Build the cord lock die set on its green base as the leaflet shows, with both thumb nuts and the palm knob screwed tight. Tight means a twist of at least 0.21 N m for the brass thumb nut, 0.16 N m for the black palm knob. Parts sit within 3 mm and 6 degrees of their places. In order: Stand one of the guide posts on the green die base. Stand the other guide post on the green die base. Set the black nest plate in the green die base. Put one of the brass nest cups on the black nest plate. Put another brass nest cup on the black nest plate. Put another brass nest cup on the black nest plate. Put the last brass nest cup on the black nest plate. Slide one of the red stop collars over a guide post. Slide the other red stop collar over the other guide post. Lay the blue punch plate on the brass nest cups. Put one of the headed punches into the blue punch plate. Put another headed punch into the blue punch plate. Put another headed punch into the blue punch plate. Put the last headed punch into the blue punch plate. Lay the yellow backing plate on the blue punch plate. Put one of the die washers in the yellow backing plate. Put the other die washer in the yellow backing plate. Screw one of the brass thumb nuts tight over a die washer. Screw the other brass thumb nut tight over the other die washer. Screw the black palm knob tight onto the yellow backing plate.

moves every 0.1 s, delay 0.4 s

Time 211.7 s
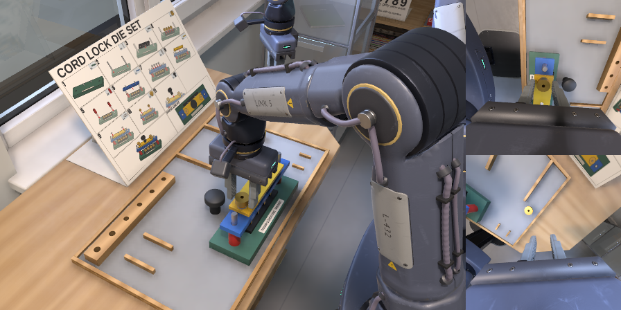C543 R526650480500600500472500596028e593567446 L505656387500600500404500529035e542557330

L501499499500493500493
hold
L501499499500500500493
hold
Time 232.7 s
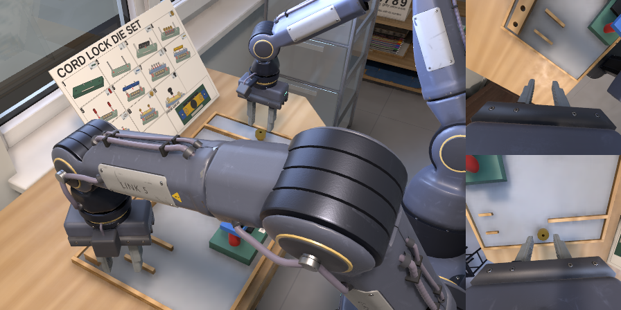C543 R518675465499600500412499548041e583573452 L459650346500600500600500502036e521566305

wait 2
R501502500
R501505500
R501511500
R501515500
R501513500
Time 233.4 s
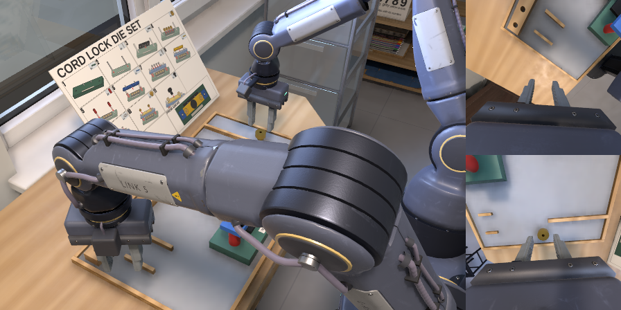C543 R518675465499600500412499548041e583573452 L459649346500600500600500501036e521566305

R501508499
hold
hold
hold
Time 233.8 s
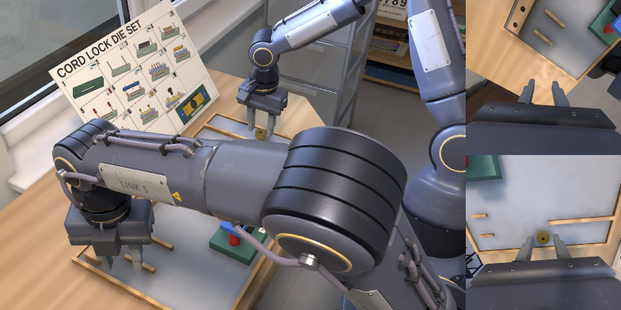C543 R519681466499600500412500548041e581575453 L459649346500600500600500501036e521566305

R500500500500500500460
hold
hold
R501499500
hold
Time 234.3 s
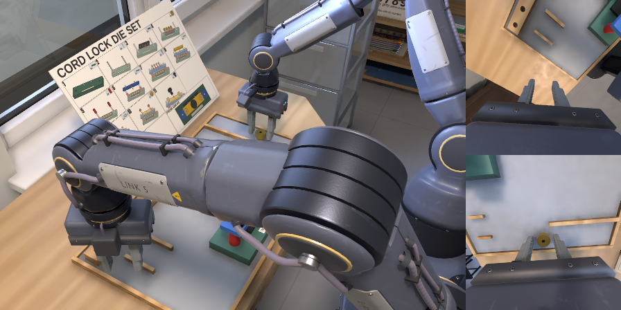C543 R519682465499600500412500548041e580576453 L459649346500600500600500501036e521566305

hold
hold
hold
hold
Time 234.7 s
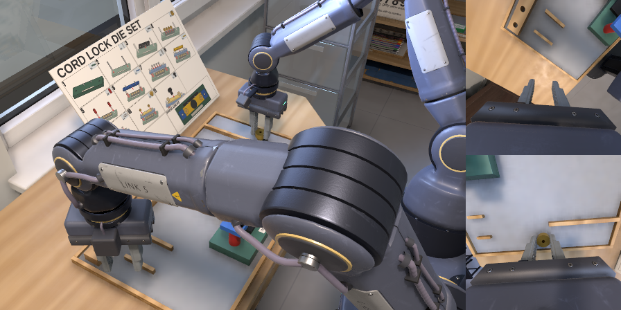C543 R519682466500600500412500548026e580576453 L459649346500600500600500501036e521566305

hold
R501493499
R501483499
R501464497500496500500
R501447492500490500500
R502438480500476500500
R502438468500461500500
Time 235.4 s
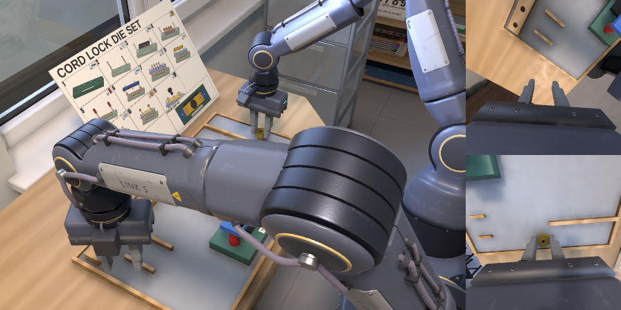C543 R519679465499600500412500548025e582575453 L459649346500600500600500501036e521566305

R503449460500451499500
R503464456500446499500
R504482455500444500500
R503493455500444500500
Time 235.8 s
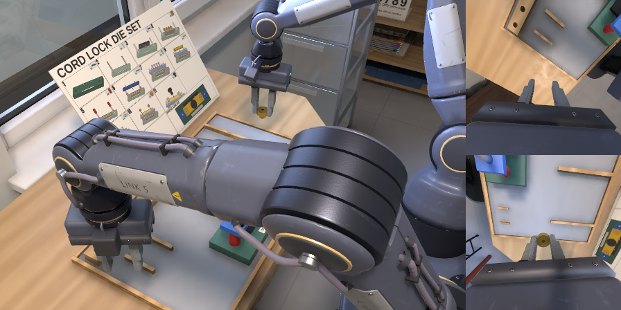C543 R519655458499600500401499516025e592567447 L459649346500600500600500501036e521566305

R503499455500444500500
R503500455500444500500
R503500456500445500500
R503500460499449500500
